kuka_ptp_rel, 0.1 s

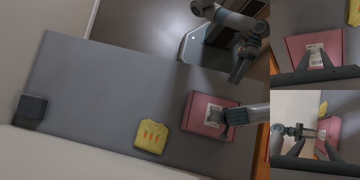R joints -5 11 -58 136 119 86 -40, 441 -85 198, 92 -18 -34, -34 2 -94, 80. L joints 68 -2 -84 65 67 -87 -114, 632 -109 109, 0 0 -100, 0 -100 0, 41. Torso joints 840. Base. Camera 790 -472 1245, -18 -5 -98, -26 97 0

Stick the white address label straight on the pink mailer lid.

L: PTP_REL {A1 -0.32, A2 0.20, A3 -0.19, A4 0.80, A5 -0.24, A6 0.03, A7 0.64}
